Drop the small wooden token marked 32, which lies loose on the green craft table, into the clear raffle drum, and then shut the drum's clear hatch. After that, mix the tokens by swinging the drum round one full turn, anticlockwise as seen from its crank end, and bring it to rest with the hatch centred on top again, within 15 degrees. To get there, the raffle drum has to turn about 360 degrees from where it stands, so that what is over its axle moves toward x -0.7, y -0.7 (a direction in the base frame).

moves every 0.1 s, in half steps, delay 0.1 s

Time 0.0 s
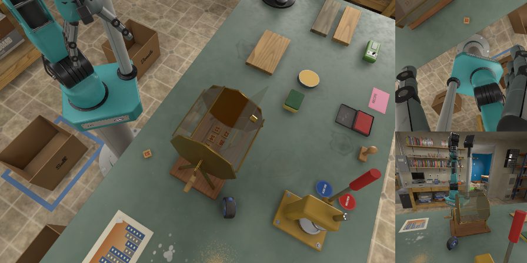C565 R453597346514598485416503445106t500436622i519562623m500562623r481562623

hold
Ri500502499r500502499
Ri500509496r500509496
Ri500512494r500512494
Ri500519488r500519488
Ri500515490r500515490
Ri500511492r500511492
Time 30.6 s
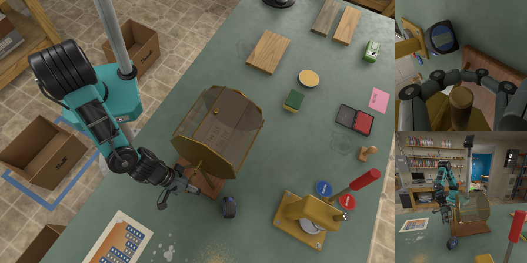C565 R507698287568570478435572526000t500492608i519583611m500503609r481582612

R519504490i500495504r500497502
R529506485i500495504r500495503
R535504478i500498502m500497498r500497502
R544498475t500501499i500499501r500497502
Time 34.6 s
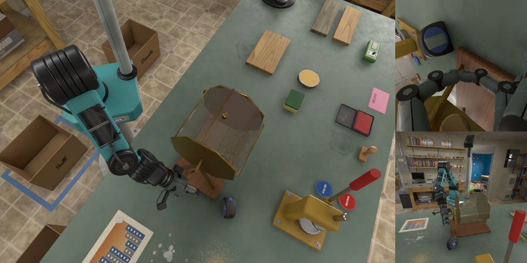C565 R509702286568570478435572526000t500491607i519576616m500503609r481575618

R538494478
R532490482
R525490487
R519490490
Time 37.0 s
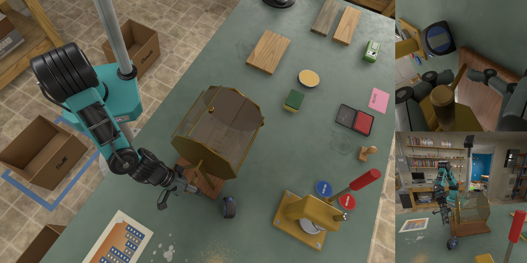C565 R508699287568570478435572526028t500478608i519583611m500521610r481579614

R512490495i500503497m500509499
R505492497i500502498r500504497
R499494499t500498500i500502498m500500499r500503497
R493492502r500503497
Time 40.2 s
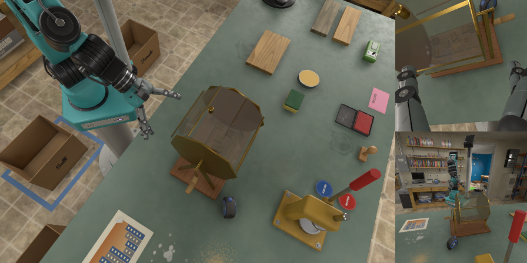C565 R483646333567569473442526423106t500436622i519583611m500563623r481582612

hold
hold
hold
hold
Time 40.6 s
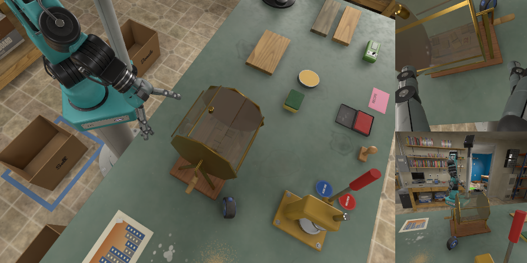C565 R483646333567569473442526423106t500436622i519584611m500563623r481582612

Ri500503497
hold
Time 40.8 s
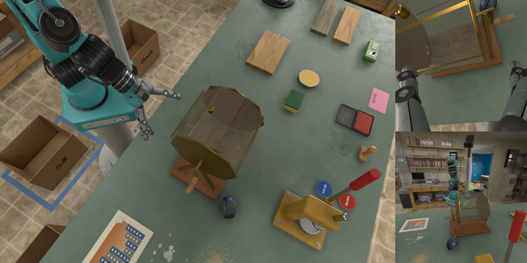C565 R483646333567569473442526423106t500436622i519584611m500563623r481582612

hold
hold
hold
hold
hold
hold
hold
hold
hold
hold
hold
hold
hold
hold
hold
hold
hold
hold
hold
hold
hold
hold
hold
hold
hold
hold
hold
hold
hold
hold
hold
hold
hold
hold
hold
hold
hold
Ri500503497
hold
hold
hold
hold
hold
hold
hold
hold
hold
hold
hold
hold
hold
hold
hold
hold
hold
hold
hold
hold
hold
hold
hold
hold
hold
hold
Rr500503497
hold
hold
hold
hold
Ri500503497
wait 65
Ri500501499
done
